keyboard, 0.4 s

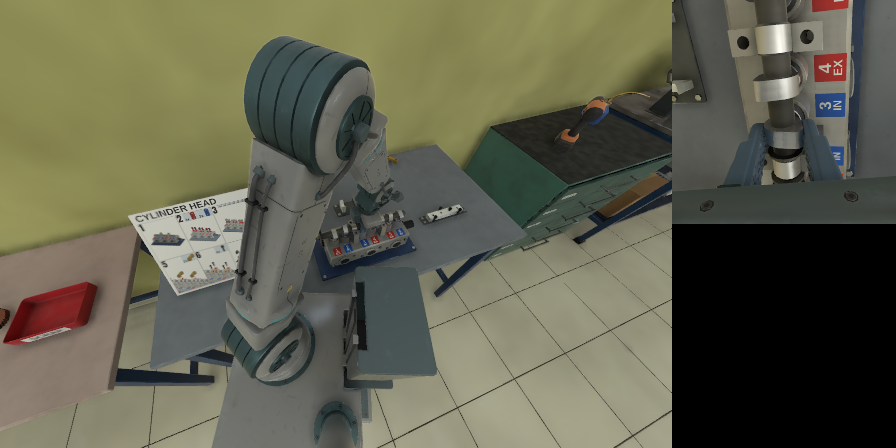R 83 606 432, -6 98 16, 32 17 -93, 30. Base. Head -89 54. Camera 766, 0 81 58, 100 0 0

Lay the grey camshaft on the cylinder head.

> a1 r1 w1 k14 l5 x30
